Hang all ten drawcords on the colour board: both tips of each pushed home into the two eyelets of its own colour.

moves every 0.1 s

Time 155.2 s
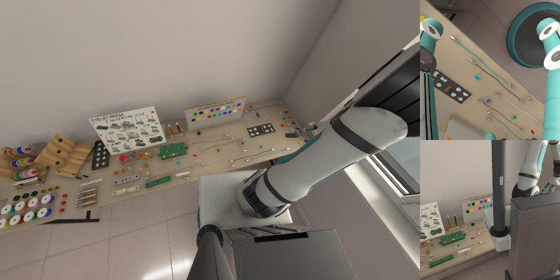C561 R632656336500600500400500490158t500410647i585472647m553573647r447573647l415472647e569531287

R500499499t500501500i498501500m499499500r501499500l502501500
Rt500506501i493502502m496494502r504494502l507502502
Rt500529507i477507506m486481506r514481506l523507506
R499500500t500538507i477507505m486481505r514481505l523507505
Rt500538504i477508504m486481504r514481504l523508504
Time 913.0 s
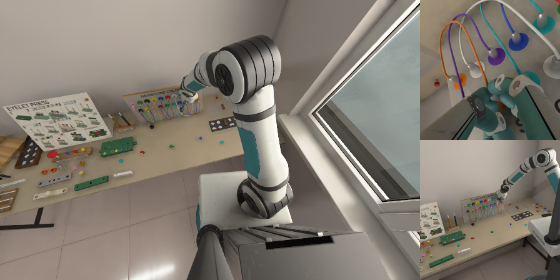C561 R465657413484581556477442578030t500528600i509497645m512517647r489517646l494497644e517541311

R499499505498500500500m499498497r496497502
Ri489505493m498499498r499499500l515507488
Rm497500499r501500499
Rm496501501r502501499
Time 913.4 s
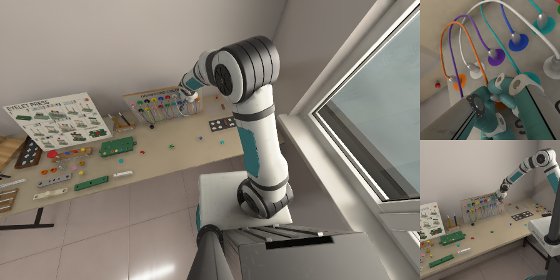C561 R465657413485582554477443579029t500528600i510497645m513516645r486515647l495496643e517542312

Rm502503500r498506499
Rm506507499
Rm507507499
Rm506507499
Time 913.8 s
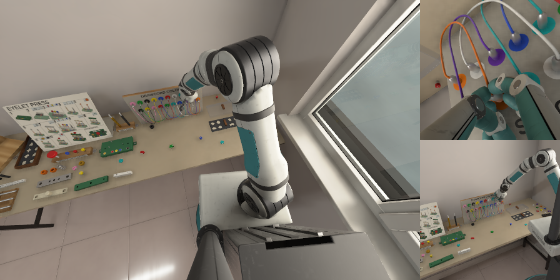C561 R465657413485582555477443579037t500528600i510497645m517521645r485520646l495496643e517542312

Rm501501500
Rm498499501
Rm496497502
Rm498498501
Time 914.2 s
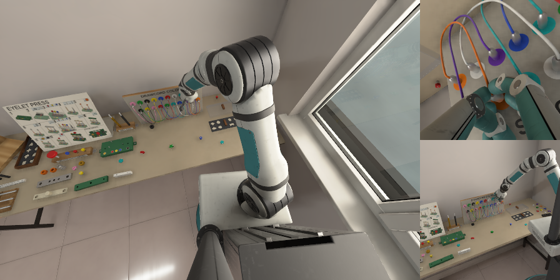C561 R465657413485582555477443579037t500528600i510497645m516521646r484521646l495497643e517542312

Rm499499500
hold
hold
R500498506499500500500
R499497508498500499500
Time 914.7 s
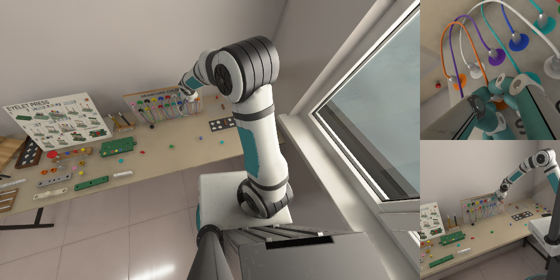C561 R465657414485583553477445580036t500528600i510497645m516520645r485520646l495496643e517542312

R498497509
R498498510m501502500r500503502
R498499511500500501500m502505500r500506502
R497499512m503507501r501510503
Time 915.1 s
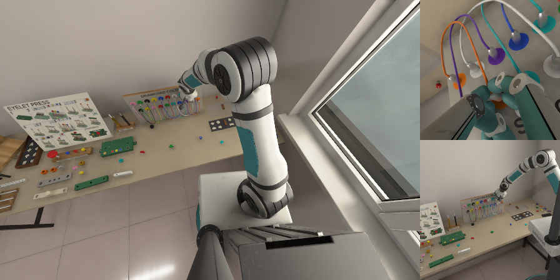C561 R465657415486584552477446581034t500528600i510495645m515517643r484518646l496494643e516543314

R497500512m503511502r501513503
R497501512m504515504r501517504
R497500513m504518505r501520503
R496499513
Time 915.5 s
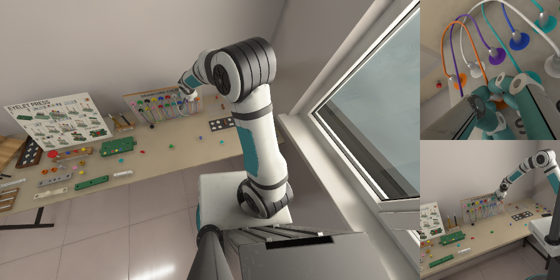C561 R465657416486584553477445580036t500528600i510496645m517519644r485520647l496495643e516543315

R496498513
Rm499503502r499503500
Rm499504502r499505500
Rm499506503r499507501
Rm500512504r500513503
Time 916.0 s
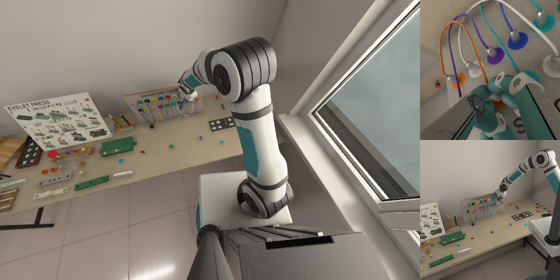C561 R464657416485584553477445580032t500528600i510495645m515516644r484516644l496494643e516543314

R498499512m502516505r500519505
R500500510503500501500m503520504r501523505
R501501506505500501500
R500500505505500501500
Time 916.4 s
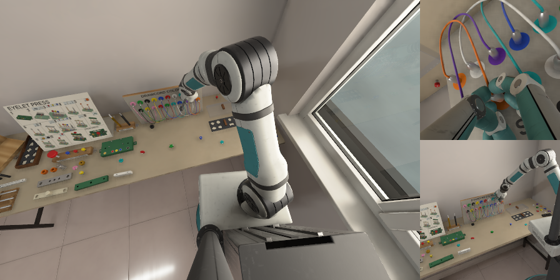C561 R465657415485581556477442578039t500528600i511498645m517522647r485522647l496497642e517542313

R499498506505500502500m499499498r498500500
R498497508504500502500m497495496r497496499
R498497510502500501500m497493495r496495498
R499499511502500501500m497495496r496497499
